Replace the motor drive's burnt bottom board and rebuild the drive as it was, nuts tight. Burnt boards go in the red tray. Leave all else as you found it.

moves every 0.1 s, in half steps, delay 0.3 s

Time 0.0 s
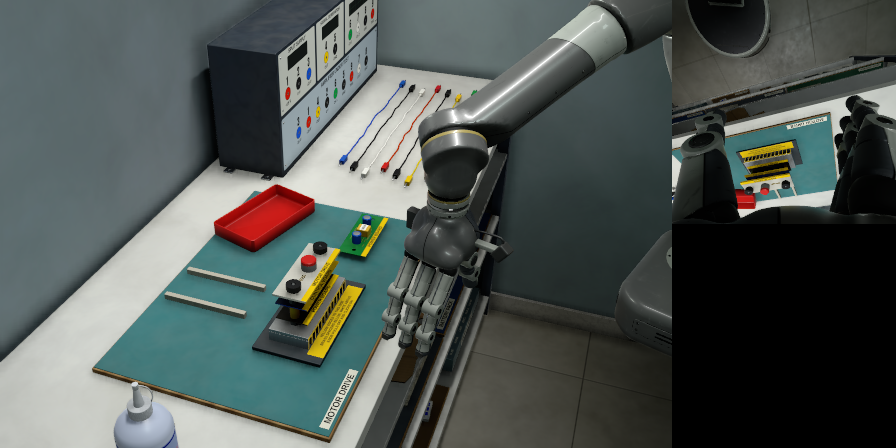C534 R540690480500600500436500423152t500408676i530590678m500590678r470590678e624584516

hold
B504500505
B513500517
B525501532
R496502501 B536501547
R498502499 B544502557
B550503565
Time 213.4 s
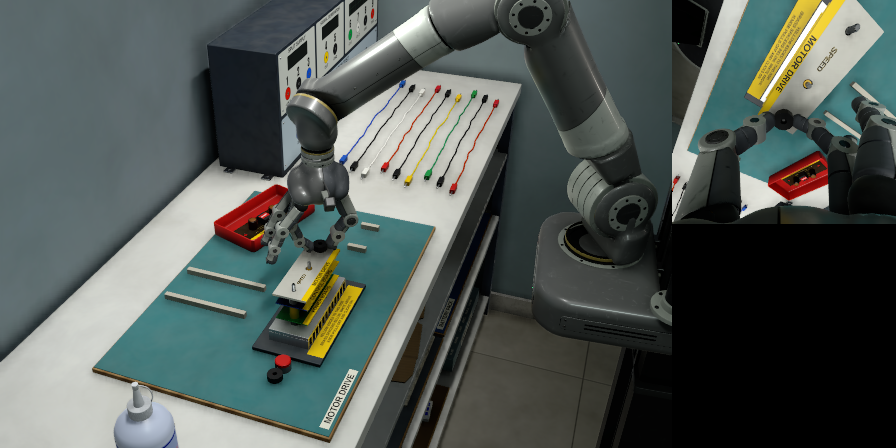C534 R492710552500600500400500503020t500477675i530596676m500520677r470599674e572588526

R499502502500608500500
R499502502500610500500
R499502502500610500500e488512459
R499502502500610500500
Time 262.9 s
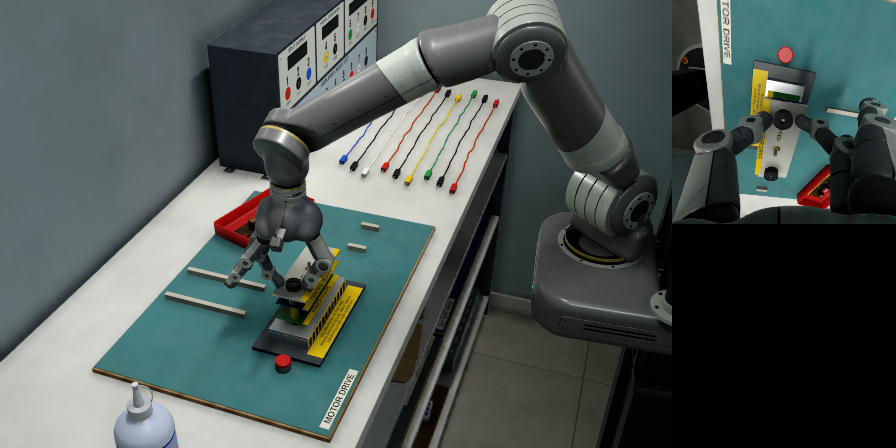C534 R480709522500600500401500513031t500471676i530606672m500526678r470598675e567593509

R500500500500394500500i500505496r500510492e500496523
R500500500500396500500i500507494r500506495
R502500501500396500500i500505496
R502500501500396500500i500505496r500502498
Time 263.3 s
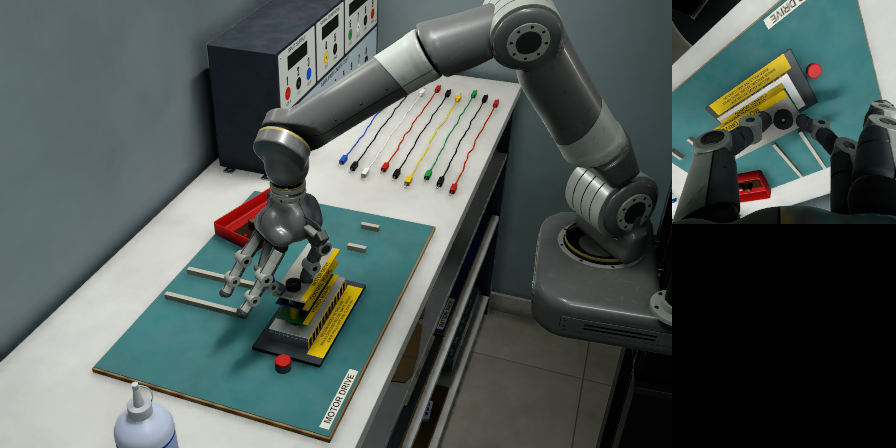C534 R481709522500600500423500436033t500471676i530614666m500527678r470618662e567592517

R500500500500396500500i500505496
R500500500500396500500i500505496
R500502500501396498500t500502500i500504496m500497500e497500518
R501502502501394498500t500504500m500495500
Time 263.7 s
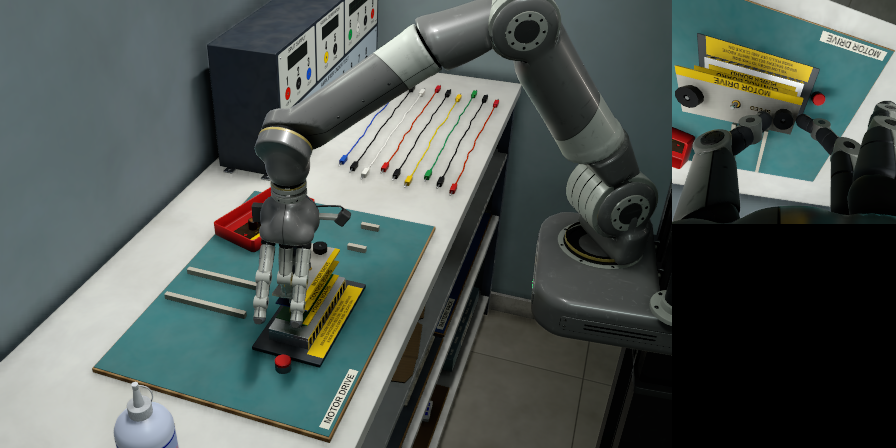C534 R481709522500600500504500400033t500471676i530620661m500527678r470624657e567591524

R500502500500396500500t500504500i500502498m500495500
R500502500500426500500t500504500m500495500
R500500500500468500500t500500501m500499499
R500500500500522500500t500505498i500502498m500490496r500497503
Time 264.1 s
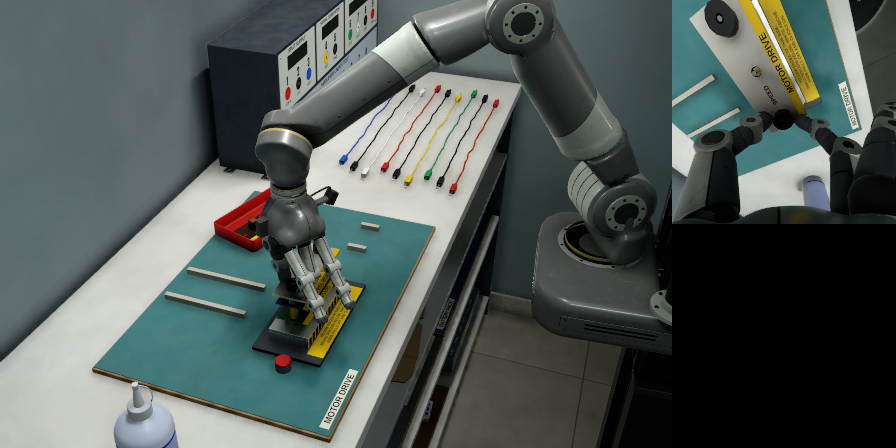C534 R481710522500600501576500435028t500473676i530621660m500524678r470624657e566591529

R500500500500572500500t500511496i500498502m500482493r500494505
R500500500500600500500t500515494i500494505m500477491r500493506
R500498500500606500500i500492506r500492506e502502471
R500498500499604502500t500514495i500491506r500492506
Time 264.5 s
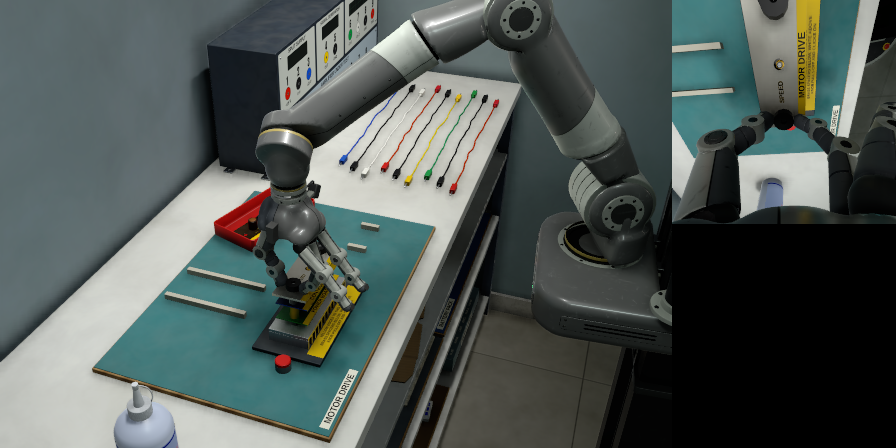C534 R481710522500600501581500441024t500475676i530621660m500522677r470623658e566591528

R500498500499604502500i500493505r500492506
R500498500500606500500i500492505r500492505
R500498500500606500500i500492505r500492505
R500498500500606500500r500492505e500504469
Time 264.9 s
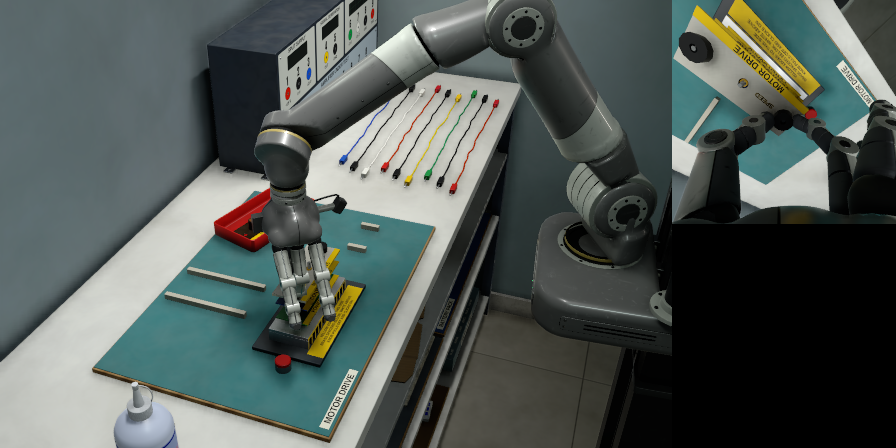C534 R481710522500600500523500403021t500476675i530613667m500520677r470615664e566591524

R500498500500604500500i500495503r500492505
R500498500500604500500i500496502r500492504
R500498500500604500500r500493503
R500498500500606500500
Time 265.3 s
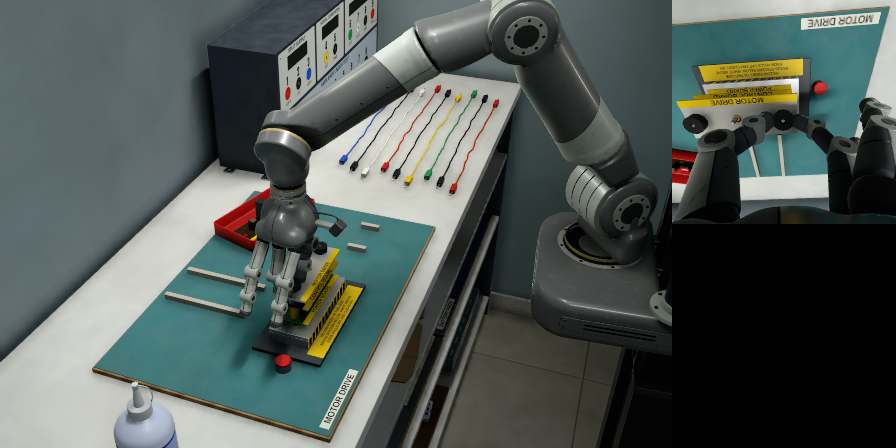C534 R481710522500600500444500417021t500476675i530604672m500520677r470606671e566592518

R500498500500606500500i500497501r500496502e501508465
R500498500500606500500
R500498500500610500500i500497501
R500498500500610500500i500497501
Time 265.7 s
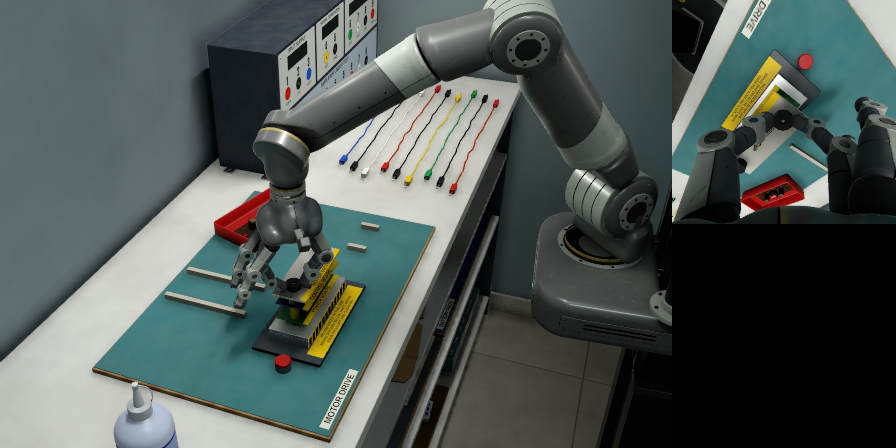C534 R480710522500600500401500484021t500475675i530600674m500520677r470597675e566593512

R500498500500608500500e499514458
R500498500500610500500
R501498498500600500500
R500498500500558500500
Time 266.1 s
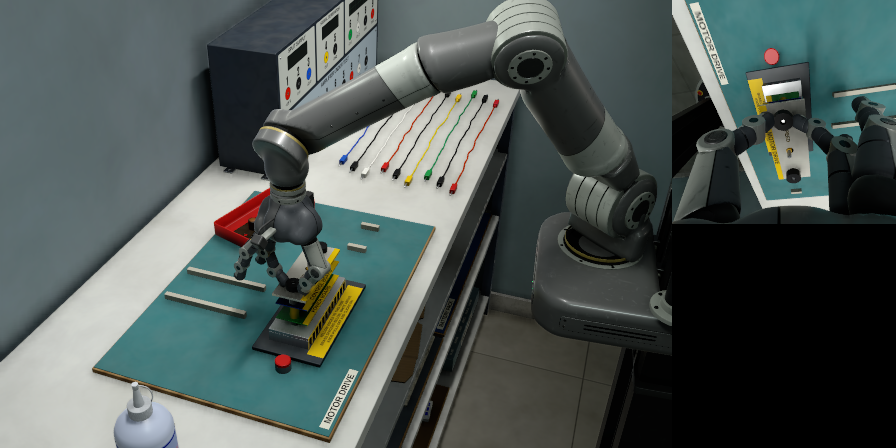C534 R481710522500600500422500563021t500476675i530596676m500520677r470594676e566596505

hold
hold
hold
Rt500506498m500490497
